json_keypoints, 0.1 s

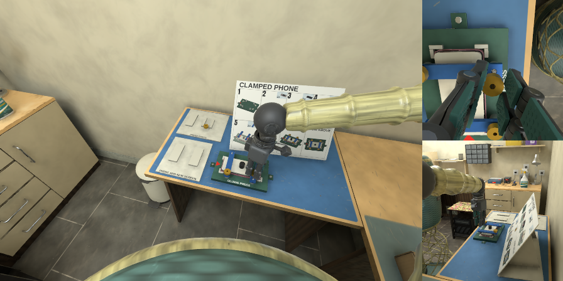R 499 -155 93, 0 0 -100, -84 54 0, 22. Base. Head 0 46. Camera 131 -1 622, 70 0 -72, 0 -100 0
{"arm": {"points": [499.0, -155.7, 213.1, 516.8, -166.8, 93.0, 481.1, -143.9, 93.1]}, "base": [0.0, 0.0, 0.000], "head": [0.000, 0.798]}

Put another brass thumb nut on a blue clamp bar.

{"arm": {"points": [496.0, -158.5, 200.3, 510.3, -165.7, 80.3, 481.2, -150.5, 80.4]}}
